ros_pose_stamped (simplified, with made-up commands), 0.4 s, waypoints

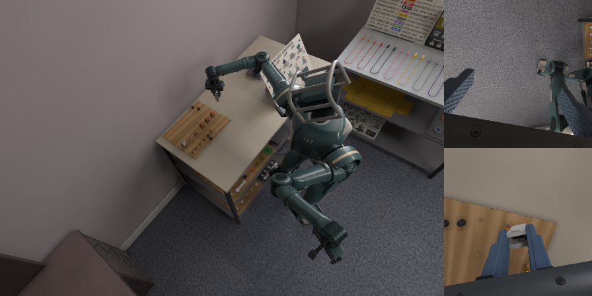R 324 -617 179, -2 -8 -100, -79 61 -3, 22. L 314 475 379, 0 0 -100, 0 -100 0, 110. Base. Camera 601 585 1548, -9 -51 -85, -90 41 -15
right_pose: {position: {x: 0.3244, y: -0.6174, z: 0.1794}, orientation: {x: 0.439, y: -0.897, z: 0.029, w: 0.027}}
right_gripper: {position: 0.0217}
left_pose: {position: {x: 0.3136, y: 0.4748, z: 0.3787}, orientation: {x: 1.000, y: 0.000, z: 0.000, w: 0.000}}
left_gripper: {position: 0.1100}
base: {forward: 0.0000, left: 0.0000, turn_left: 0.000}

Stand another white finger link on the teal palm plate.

right_pose: {position: {x: 0.2169, y: -0.6634, z: 0.1950}, orientation: {x: 0.238, y: -0.970, z: -0.005, w: 0.043}}
right_gripper: {position: 0.0118}
left_pose: {position: {x: 0.3138, y: 0.4746, z: 0.3785}, orientation: {x: 1.000, y: 0.000, z: 0.000, w: 0.000}}
base: {forward: -0.0002, left: -0.0001, turn_left: 0.000}
